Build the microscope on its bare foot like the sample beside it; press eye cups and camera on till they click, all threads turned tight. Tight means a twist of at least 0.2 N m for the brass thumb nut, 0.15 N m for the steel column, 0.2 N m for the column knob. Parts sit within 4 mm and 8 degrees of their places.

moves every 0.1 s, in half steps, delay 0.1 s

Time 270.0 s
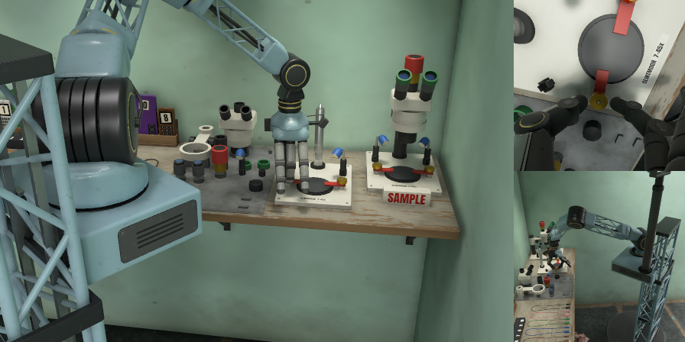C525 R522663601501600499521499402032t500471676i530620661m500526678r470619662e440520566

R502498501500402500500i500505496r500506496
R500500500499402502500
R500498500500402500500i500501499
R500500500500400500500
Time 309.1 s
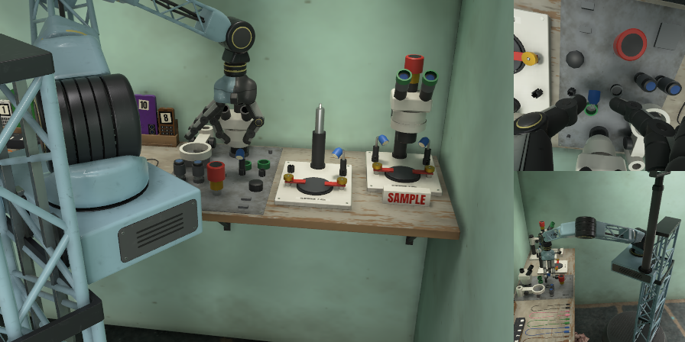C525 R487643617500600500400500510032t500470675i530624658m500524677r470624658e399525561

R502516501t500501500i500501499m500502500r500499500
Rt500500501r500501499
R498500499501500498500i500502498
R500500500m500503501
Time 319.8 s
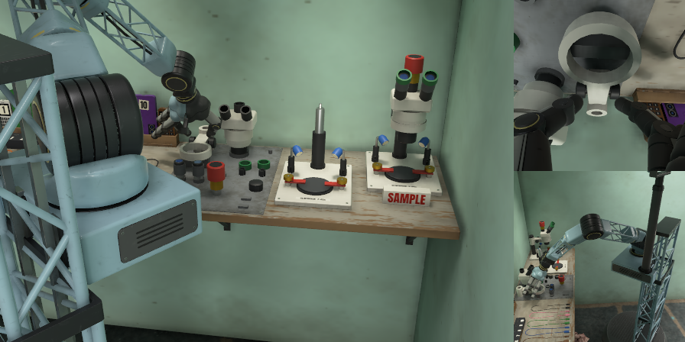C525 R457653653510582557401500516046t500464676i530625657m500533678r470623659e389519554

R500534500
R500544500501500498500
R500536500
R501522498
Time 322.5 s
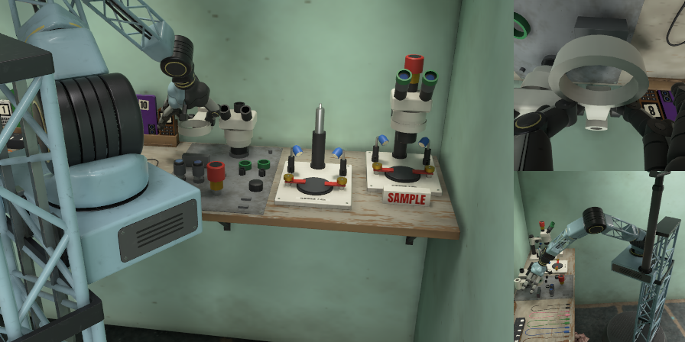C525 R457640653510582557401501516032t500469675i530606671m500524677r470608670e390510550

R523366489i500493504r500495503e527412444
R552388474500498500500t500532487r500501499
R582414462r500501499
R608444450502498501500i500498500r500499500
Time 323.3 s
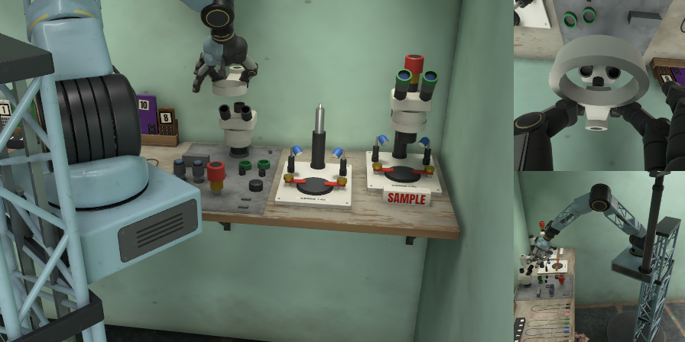C525 R487609638508582557401500513031t500469675i530596676m500524677r470601674e408485538

R622474440501498498500r500496502
R619476442500496500500e570492507
R619478443e569496508
R619476442500498500500e572498507
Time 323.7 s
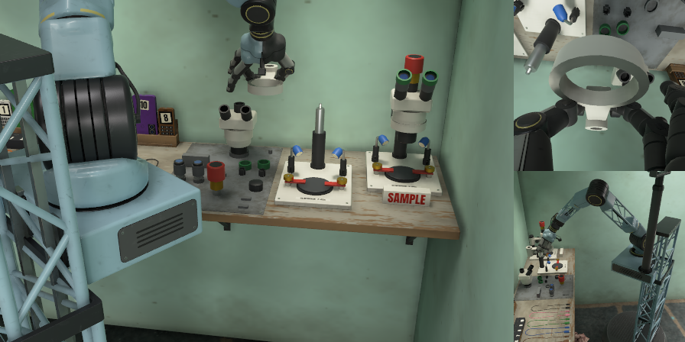C525 R514605625507582557401500511031t500469675i530595676m500524677r470597676e426482539

R619476443503498499500e574498506
R617484443503498499500
R609498446503498499500
R582524458
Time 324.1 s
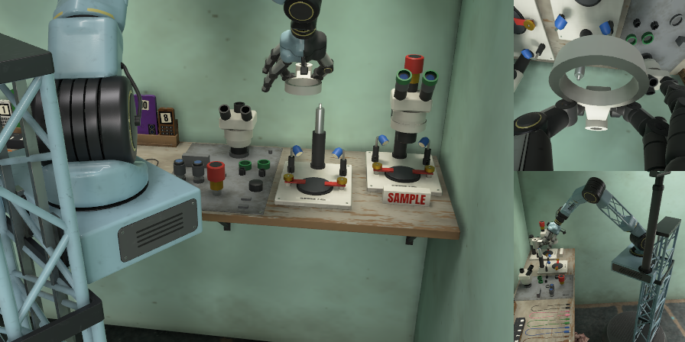C525 R536602614506582558400501509031t500469675i530595676m500524677r470597676e441483540

R552546474
R521550490
R506538496
R499516497
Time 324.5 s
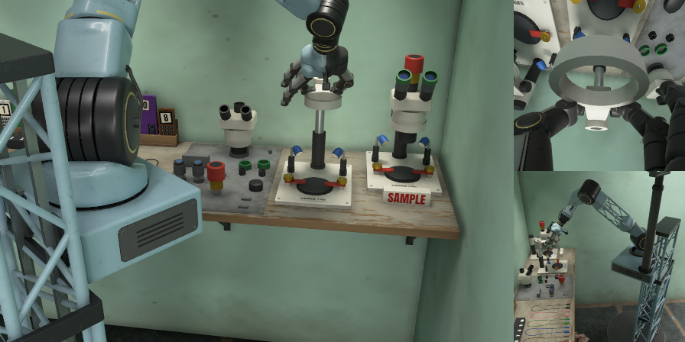C525 R543610611506582558400501509031t500469675i530595676m500524677r470597676e448487544

hold
R500498500500500500500
hold
hold
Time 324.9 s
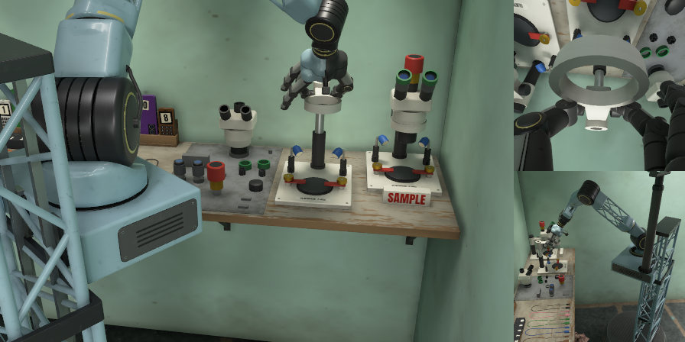C525 R543612610506582557400501509031t500469675i530595676m500524677r470597676e448489545

R499496497503500499500
R498498495504498500500
R496500492504498500500
R500504494
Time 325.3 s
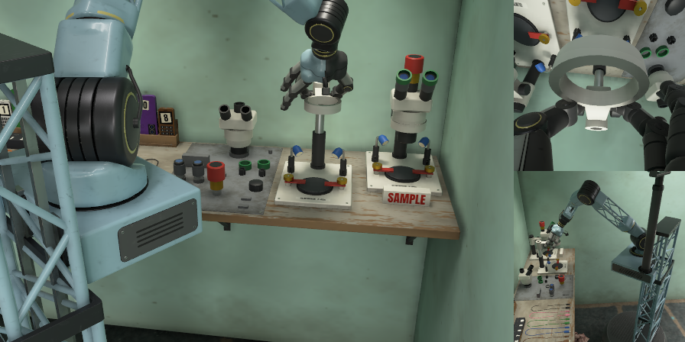C525 R543612610506581558400501508031t500469675i530595676m500524677r470597676e448488545

R501506498
R500510500
R500510500
R499508497e499510508
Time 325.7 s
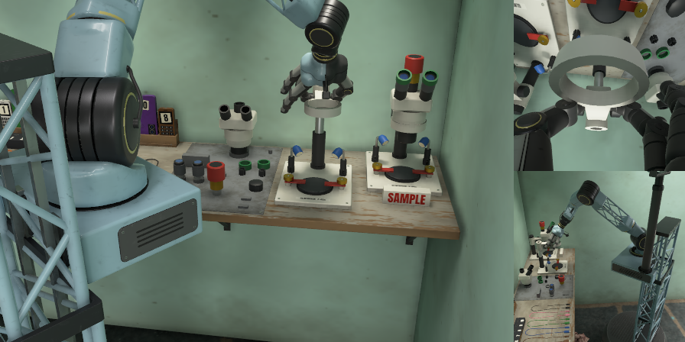C525 R543615610506581559400501508031t500469675i530595676m500524677r470597676e450489546

R499504497
hold
R501498498
hold
hold
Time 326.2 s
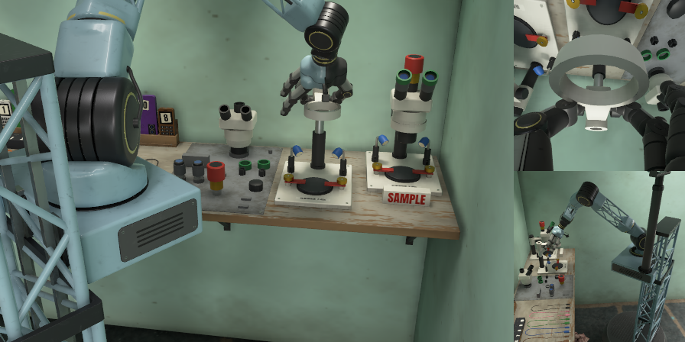C525 R543616610506581559400501508031t500469675i530595676m500524677r470597676e449491547

R499512497
R499532497
R501556498
R500568500
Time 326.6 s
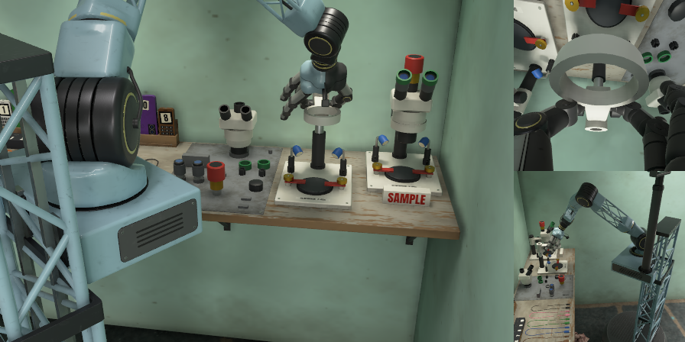C525 R543622610506581559400501508031t500469674i530595676m500524677r470597676e451494549

R501560498
R499540497
R499518497
hold
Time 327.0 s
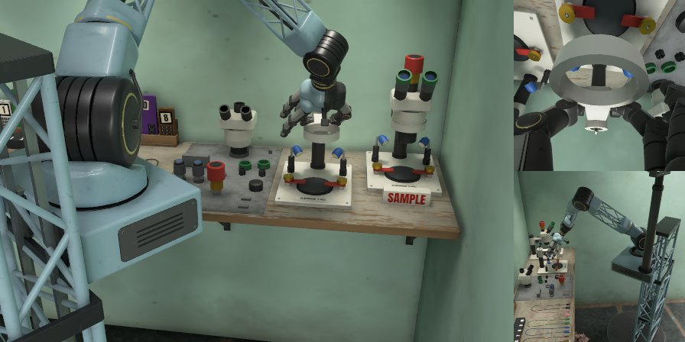C525 R543631610506581559400501508031t500469675i530595676m500524677r470597676e453499553

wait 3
R501498498t500524491m500461481r500499500
Rt500508498m500486496
Rt500499500m500500501r500501500
Rm500501500r500501500
Rt500499500
R500500500m500500499
Rt500497500m500501499
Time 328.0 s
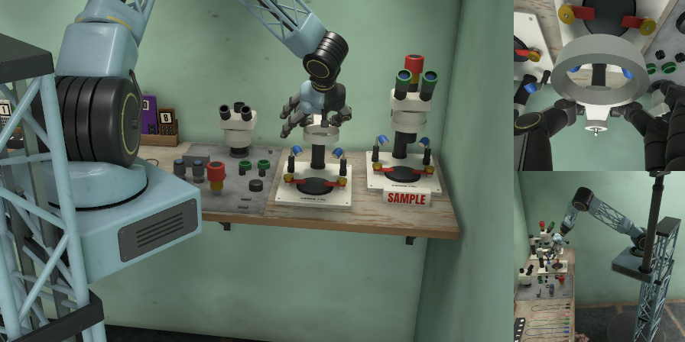C525 R543631610506581559400501508036t500467675i530595676m500527678r470597676e454499553

Rt500493500i500510495m500507500r500509495
Rt500492500i500519490m500510500r500515491
Rt500492501i500523486m500508501r500520487
Rt500497501m500504501r500515489
Rt500501501r500513490
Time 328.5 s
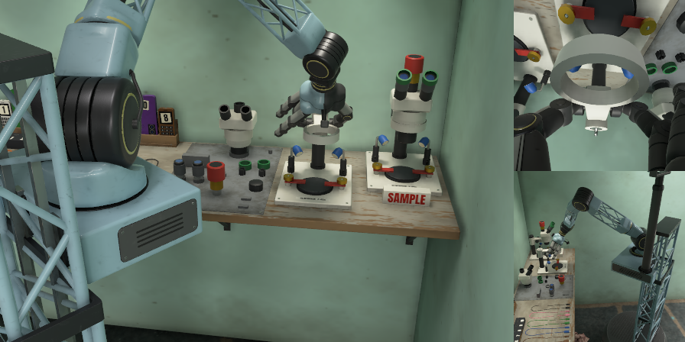C525 R543631610506580559400501508053t500459675i530616665m500535678r470614666e454499553

R500496500t500503500i500505496
R500484500t500503500r500505496
R498466499498498499500i500505496r500502498e489484490
R487452495494488500500i500505495e483474483
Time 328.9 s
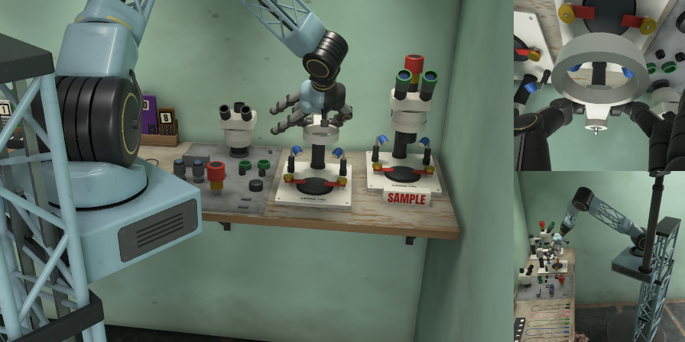C525 R543630610506580559400501508052t500461676i530619662m500536678r470623658e453499552

R470448493487476501500e482472480
R449464494477456498500i500504496e479482488
R431486490470440495500i500503497e471500502
R417508489465430491500i500503497
